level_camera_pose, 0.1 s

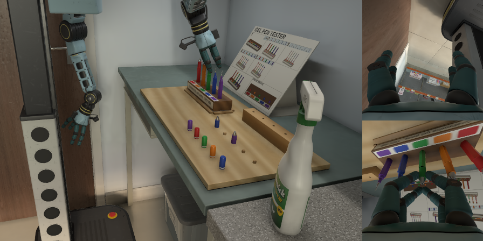R 132 263 1119, 41 91 5, -11 0 99, 9, tips 18 -13 131, 19 12 131, -19 5 130, -19 -7 130. L -499 680 1344, -51 86 -8, 55 25 -79, 112, tips 19 66 131, 19 -66 131, -19 -66 131, -19 66 131. Base. Camera 1323, 2 40 92, 100 -5 0
R533566530541591505489500599009t500500500i500500500m500500500r500500500 L375670586449586492555525421112t500500500i500500500m500500500r500500500 B500500500

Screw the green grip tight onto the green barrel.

R533566528535591477555500583000t500508497i500487494m500488494r500511494
